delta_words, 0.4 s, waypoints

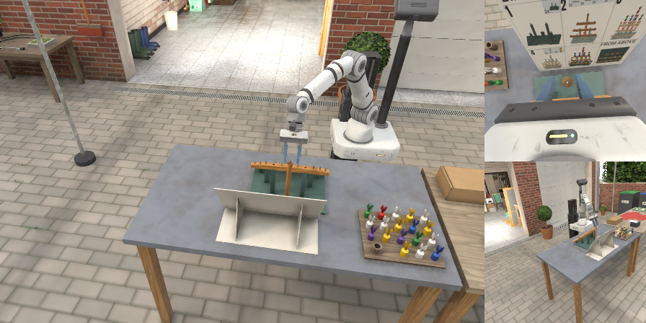R 194 851 1082, -8 89 -45, -98 0 18, 42. Base. Camera 1126, -1 62 78, 100 1 0

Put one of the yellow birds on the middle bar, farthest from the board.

R right 67 up 27 near 36 tipaway 5 tipright 1 B500500501
